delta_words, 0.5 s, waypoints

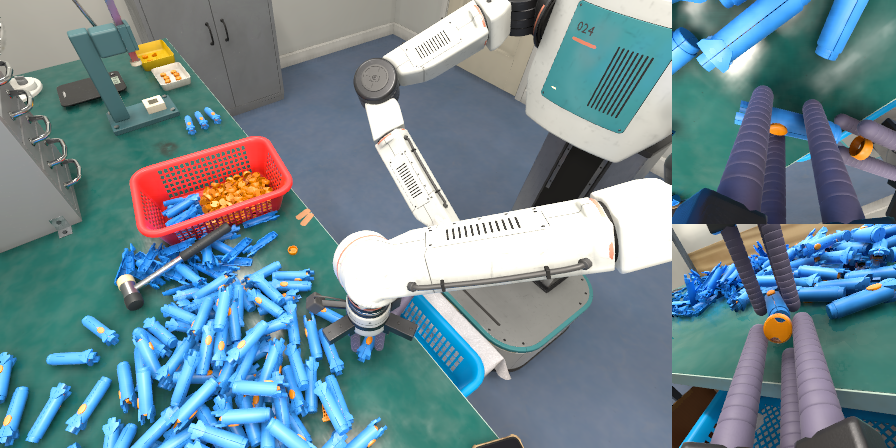R 86 659 348, -62 1 -79, -68 -51 53, 26. L 42 651 286, 2 100 4, -3 -3 100, 32. Camera 1439, -2 75 66, 100 2 0

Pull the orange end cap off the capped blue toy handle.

R right 11 up 13 away 14 tipaway 1 close 26 L left 4 up 2 away 4 cw 6 close 9
